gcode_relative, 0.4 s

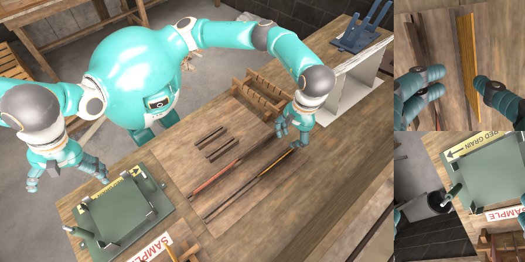R 349 -399 289, -11 -26 -96, 46 84 -28, 126, tips 0 -75 146, 12 74 147, -12 74 147. L 630 125 157, 0 0 -100, 95 -32 0, 29, tips 0 24 145, 12 -22 147, -12 -23 147. Base. Camera 714 -305 742, -44 36 -82, 71 70 -7

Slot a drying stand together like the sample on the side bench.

T2 G91 G1 X16.5 Y-19.4 Z-9.2 A0.0 B-0.1 C8.9 S29.7
